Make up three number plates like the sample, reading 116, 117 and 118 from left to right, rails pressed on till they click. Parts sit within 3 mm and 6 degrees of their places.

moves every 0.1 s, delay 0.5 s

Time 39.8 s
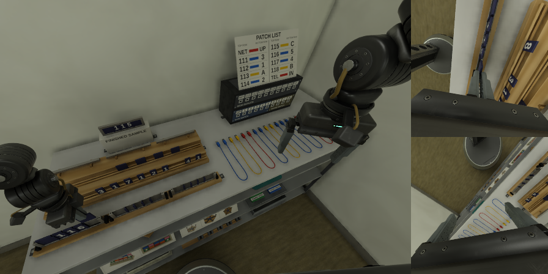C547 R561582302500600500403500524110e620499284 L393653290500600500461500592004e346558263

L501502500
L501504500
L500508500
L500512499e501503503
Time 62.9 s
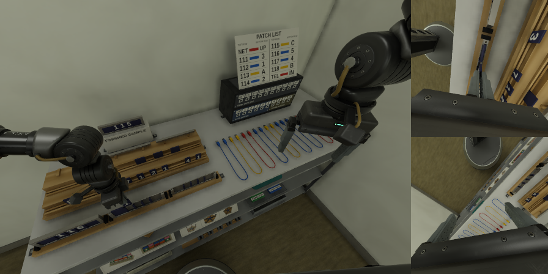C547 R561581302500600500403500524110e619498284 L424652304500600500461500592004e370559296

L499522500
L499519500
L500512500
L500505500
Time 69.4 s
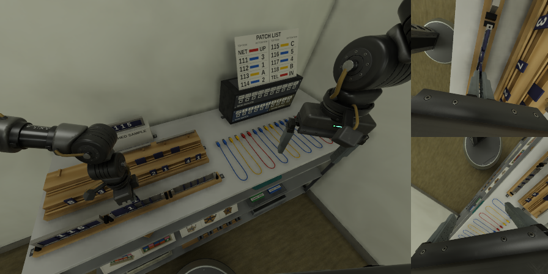C547 R561582302500600500403500524110e619499284 L432653307500600500461500592004e377558302

L500521499
L500518500
L500512500
L500506500
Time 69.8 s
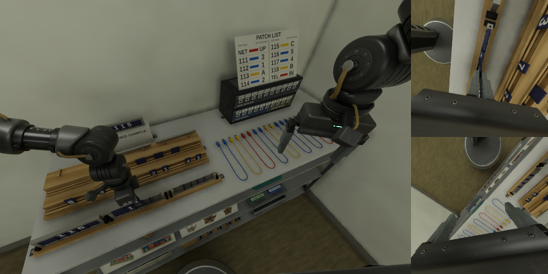C547 R561582302500600500403500524110e619499284 L432657307500600500461500592004e378561302

hold
hold
hold
L500500500500500500518
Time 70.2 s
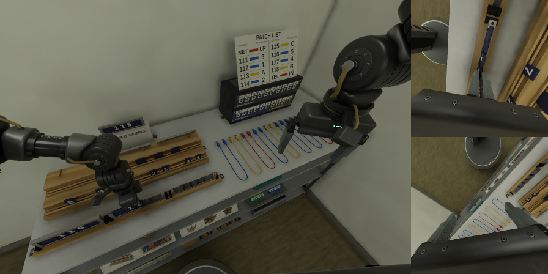C547 R561582302500600500403500524110e620499284 L432664307500600500461500592004e378566302

hold
hold
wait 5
L500498500
L500492500
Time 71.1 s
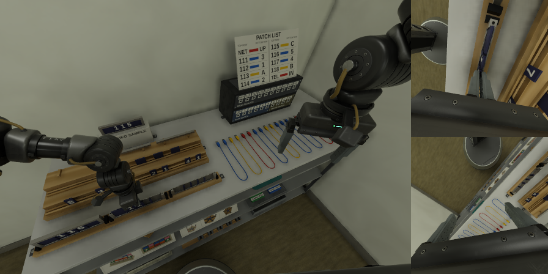C547 R561582302500600500403500524110e619499284 L432665307500600500461500592004e378567302

L498486503
L489484514e492484496
L480485526e489482493
L473490535e489486492
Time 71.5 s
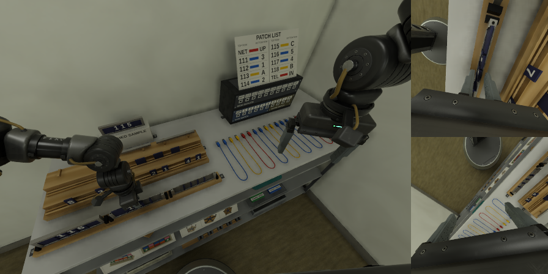C547 R561582302500600500403500524110e619499284 L432665307500600500461500592022e378567302

L470497540e490492492
L472501537e494498495
L476503533e497498497
L483505522
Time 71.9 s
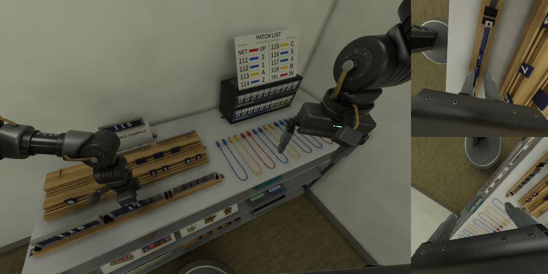C547 R561582302500600500403500524110e619499284 L429659311500600500461500592022e375560301

L491505512
L497505505
hold
L500501500
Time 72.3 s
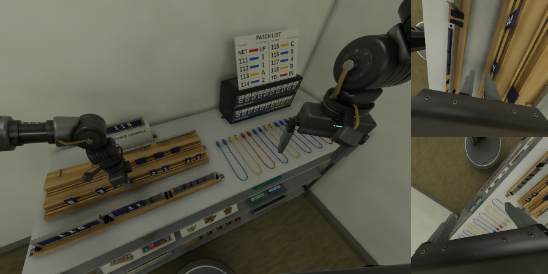C547 R561582302500600500403500524110e620499284 L417658327500600499461501592022e373559298

hold
hold
hold
L500504500
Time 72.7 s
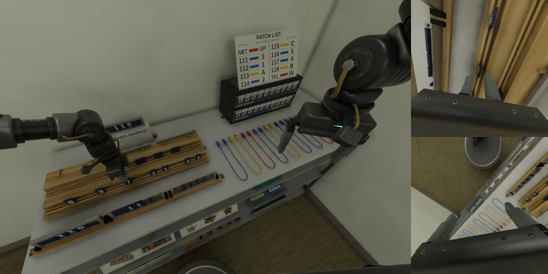C547 R561582302500600500403500524110e619499284 L414660332500600500461500592022e373559299

L500508500
L500509500
L500508499
L500505499
L500502500
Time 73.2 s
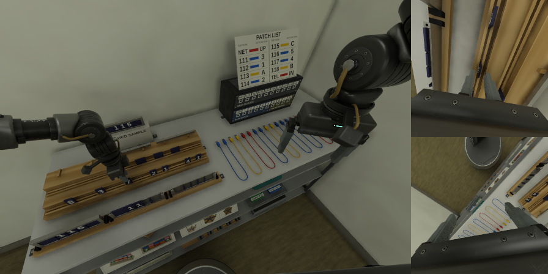C547 R561582302500600500403500524110e619499284 L414660332500600500461500592022e373560299

hold
L500500500500500500478
hold
hold
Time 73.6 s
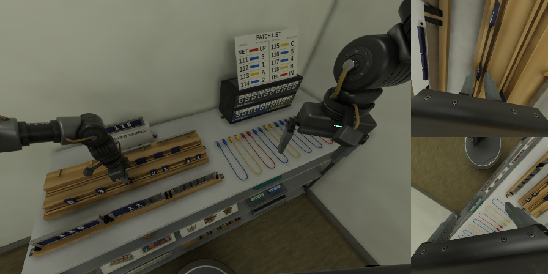C547 R561582302500600500403500524110e620499284 L414664331500600500461500592022e374562299

hold
hold
hold
L500493500
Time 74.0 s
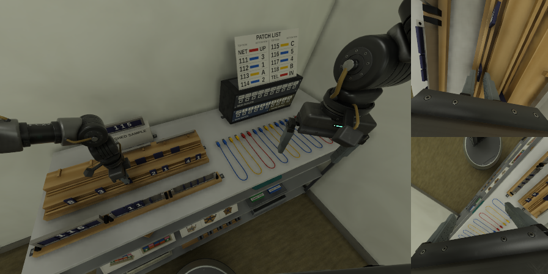C547 R561582302500600500403500524110e619499284 L414664332500600500461500592005e374562299

L501485499
L505474496
L510468491
L520474482
L531485474e509490507
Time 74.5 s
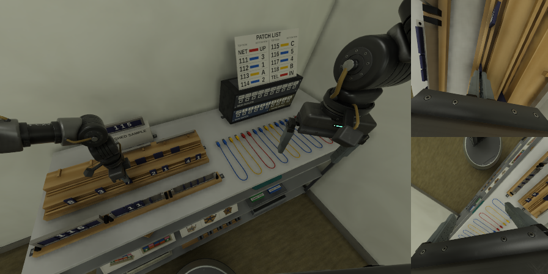C547 R561582302500600500403500524110e619499284 L414663332500600500461500592004e373562299

L537495469
L538499469
L535502471
L530503475
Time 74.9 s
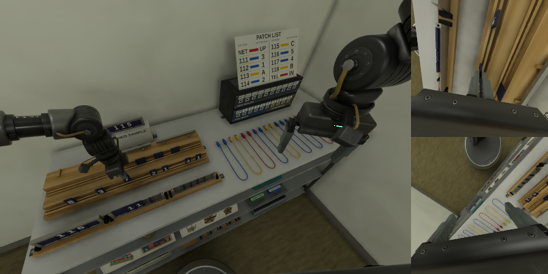C547 R561582302500600500403500524110e620499284 L418652328500600500461500592004e373555298

L519505483
L510506491
L504506497
hold
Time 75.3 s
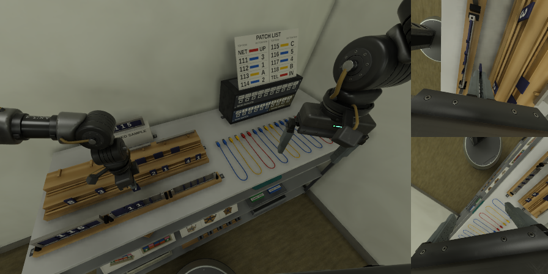C547 R561582302500600500403500524110e619499284 L433651315500600500461500592004e380556304

L499501500
hold
hold
hold
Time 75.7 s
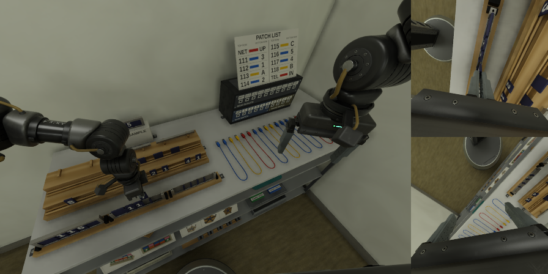C547 R561582302500600500403500524110e619499284 L439653310500600500461500592004e385559307

L500502500
L500505500
L500508500
L500512500
L500518500
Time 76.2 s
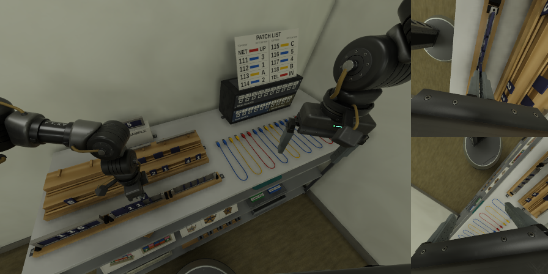C547 R561582302500600500403500524110e619499284 L439653310500600500461500592004e384559307

L500521500e503515500
L500518499e502512500
L500511500e501507500
L500506500e500503500
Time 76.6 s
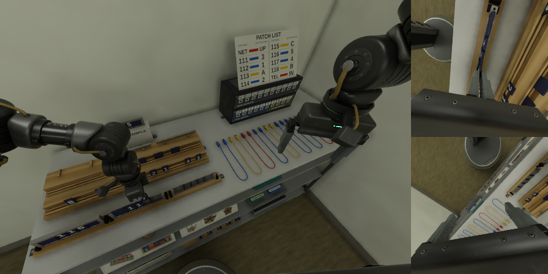C547 R561582302500600500403500524110e619499284 L439656310500600500461500592004e385562307

hold
hold
hold
L500500500500500500518
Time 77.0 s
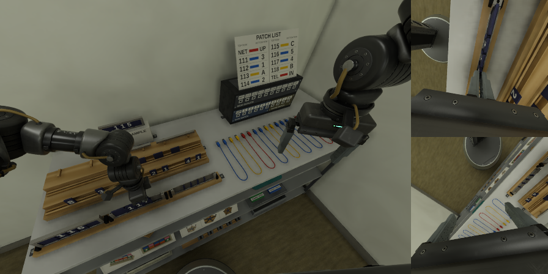C547 R561582302500600500403500524110e619499284 L439663310500600500461500592004e386566307

hold
hold
hold
hold
hold
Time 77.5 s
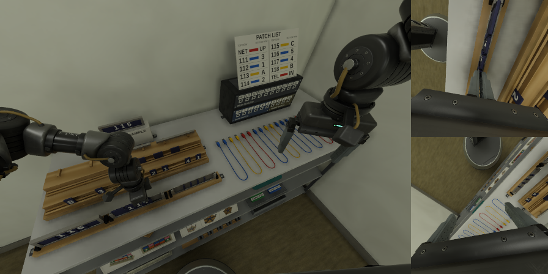C547 R561581302500600500403500524110e619499284 L439664310500600500461500592004e386566307

L500496500
L500489500
L498480504
L495473512
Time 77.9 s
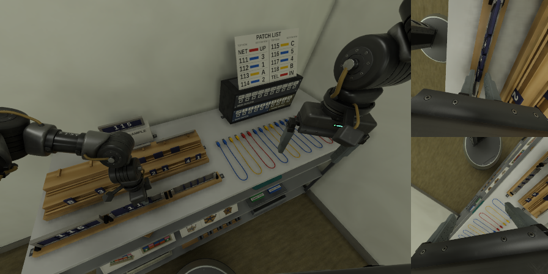C547 R561581302500600500403500524110e619499284 L439664310500600500461500592022e386566307

L491475525
L486486537
L483495545
L482499548e503493503
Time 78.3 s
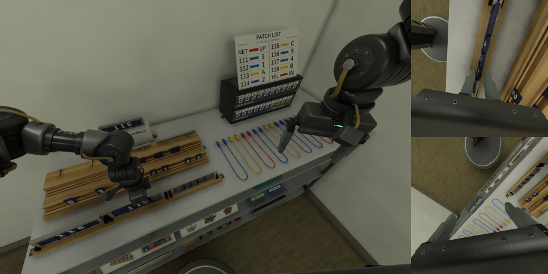C547 R561581302500600500403500524110e619499284 L439661310500600500461500592022e385563307

L482500550
L482500550
L483501546
L484502542
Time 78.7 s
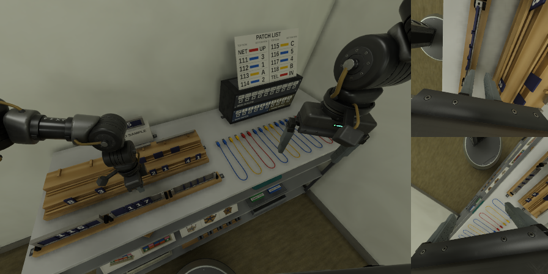C547 R561581302500600500403500524110e619499284 L434653323500600500461500592022e383557306

L488504532
L493506520
L497506509
L499504503
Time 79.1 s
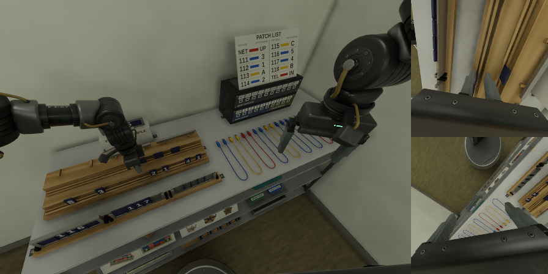C547 R561582302500600500403500524110e619499284 L427653344500600499461501592022e387556308

L500502500
hold
hold
hold
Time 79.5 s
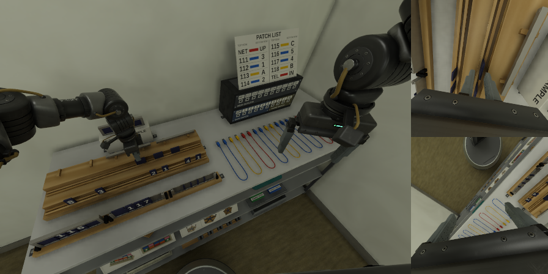C547 R561582302500600500403500524110e619499284 L423655355500600499461501592022e392558311

L500504500
L500508499
L500510499
L500508500
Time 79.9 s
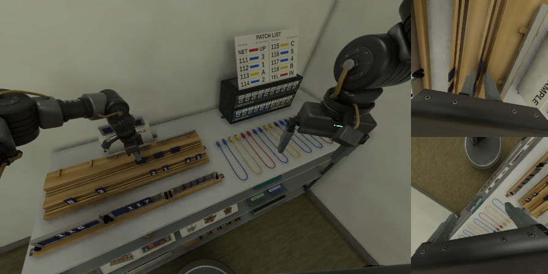C547 R561582302500600500403500524110e619499284 L423656356500600500461500592022e392558311

L500505500
hold
hold
L500500500500500500478
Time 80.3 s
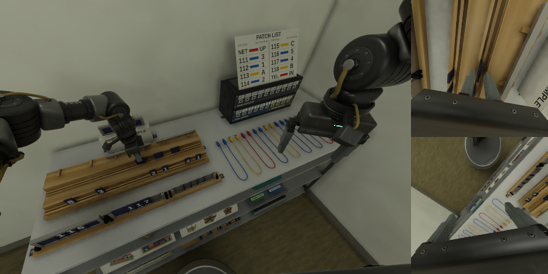C547 R561582302500600500403500524110e619499284 L423658356500600500461500592022e392560311

hold
hold
hold
hold
hold
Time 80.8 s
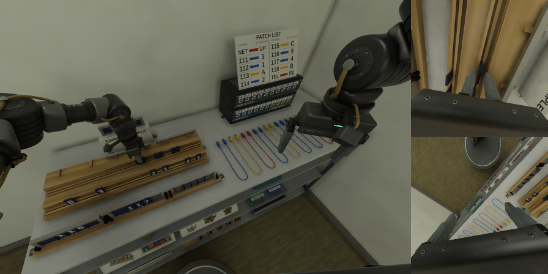C547 R561582302500600500403500524110e619499284 L423660356500600500461500592022e393561311

hold
hold
L500492500
L501484498e497487500
